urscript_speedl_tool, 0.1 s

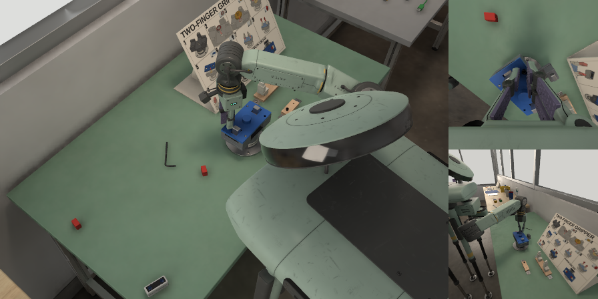R 14 1051 889, 0 100 0, -30 0 95, 13. Base. Camera 1173, 0 80 60, 100 0 0

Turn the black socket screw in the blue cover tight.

speedl(in_tool([0.001, 0.003, -0.002, 0.02, -0.03, -2.11]), a=5)
rq_move(227)
set_base([0.000, 0.000, 0.00])
